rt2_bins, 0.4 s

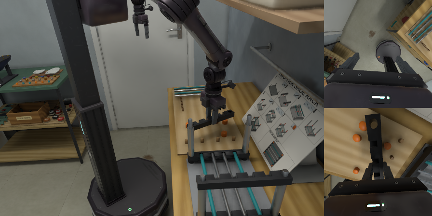R 277 -463 88, -2 2 -100, -14 -99 -1, 28. L 372 243 333, 0 0 -100, 0 -100 0, 110. Base. Camera -328 -1053 634, 46 74 -49, 82 -56 -8

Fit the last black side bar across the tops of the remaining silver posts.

0 121 115 143 129 130 186 206 128 128 128 128 128 128 0 128 128 128
